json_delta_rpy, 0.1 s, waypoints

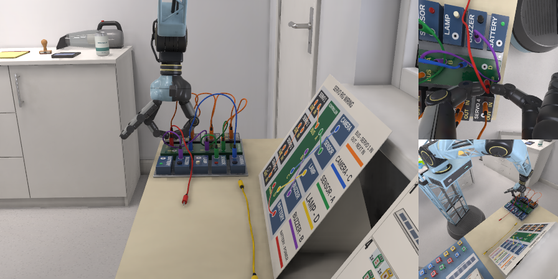R 616 298 52, -9 -16 -98, -97 25 5, 7, tips 0 -17 157, 30 126 156, 0 13 158, -30 127 155. Base. Camera 339 -862 463, 30 89 -33, 95 -33 -2

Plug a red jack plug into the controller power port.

{"arm": {"position": {"x": 0.4, "y": -0.2, "z": 37.0}, "rotation": {"roll": 0.0, "pitch": 0.0, "yaw": -0.1}, "grip": 0.07, "thumb": {"thumb_x": 0.0, "thumb_y": -1.0, "thumb_z": 0.0}, "index": {"index_x": 0.0, "index_y": 0.5, "index_z": -0.1}, "middle": {"middle_x": 0.0, "middle_y": 2.6, "middle_z": 1.0}, "ring": {"ring_x": 0.0, "ring_y": -0.1, "ring_z": 0.1}}}
